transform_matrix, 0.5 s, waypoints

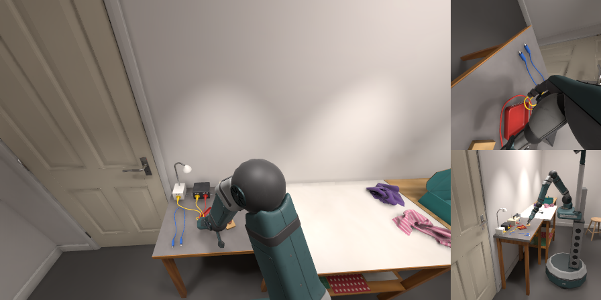R 469 212 94, 47 -34 -81, 22 94 -26, 70, tips 15 -11 123, 15 105 124, 6 44 75. Base. Camera 29 168 827, 84 -5 -54, -6 -100 0
matrix: -0.853 0.221 0.472 0.469 0.057 0.940 -0.337 0.212 -0.518 -0.261 -0.815 0.094; gripper: 0.070; thumb: 0.015 -0.011 0.123; index: 0.015 0.105 0.124; middle: 0.006 0.044 0.075
base: 0.000 0.000 0.000

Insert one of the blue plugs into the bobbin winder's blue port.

matrix: -0.892 0.373 0.255 0.467 0.274 0.895 -0.351 0.229 -0.359 -0.243 -0.901 0.094; gripper: 0.048; thumb: 0.015 0.005 0.122; index: 0.015 0.090 0.125; middle: 0.006 0.043 0.075
